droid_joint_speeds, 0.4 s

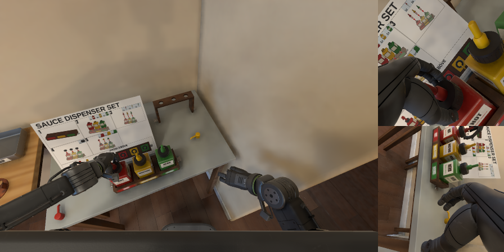R joints -31 23 -6 132 38 -58 -69, 312 -161 151, 40 -11 -91, 26 97 0, 62, tips 12 2 104, 20 77 105, 5 76 105, -8 34 55, -18 33 50. L joints -15 65 -28 126 7 -56 68, 358 295 147, -1 0 -100, -99 -11 1, 46, tips 12 -9 105, 20 -68 105, 6 -68 106, -8 -34 56, -18 -33 50. Torso joints 929. Base. Head 0 55. Camera 123 1 769, 57 0 -82, 0 -100 0

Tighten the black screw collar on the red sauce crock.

[0.00, 0.00, 0.00, 0.00, 0.00, 0.00, 0.00, 0.23, 0.000, 0.000, 0.000, 0.000, 0.000, 0.000, 0.000, 0.000, 0.000, 0.000, 0.000, 0.000, 0.000, 0.000, 0.000, 0.29, 0.44, -0.36, -0.21, 0.63, 1.00, -1.02, 0.69, 0.007, -0.083, -0.022, -0.003, 0.040, -0.007, -0.002, 0.039, -0.012, 0.000, 0.000, -0.008, 0.002, -0.001, -0.006, 0.000, 0.000, 0.000, 0.000, 0.00, 0.00]
